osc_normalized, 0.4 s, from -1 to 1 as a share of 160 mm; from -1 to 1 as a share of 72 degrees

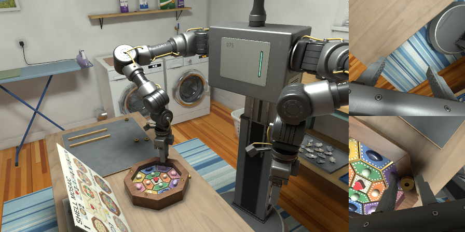R 414 -194 75, 1 0 -100, -88 -48 0, 38. L 430 317 214, 1 -3 -100, -93 -36 0, 80. Base. Camera 1020 529 763, -61 -65 -46, -71 70 -5

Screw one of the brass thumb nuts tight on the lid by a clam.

[0.003, 0.004, -0.003, 0.000, 0.000, 0.494, 1.00, 0.000, 0.000, 0.000, 0.000, 0.000, 0.000, -0.46, 0.000, 0.000, 0.000]
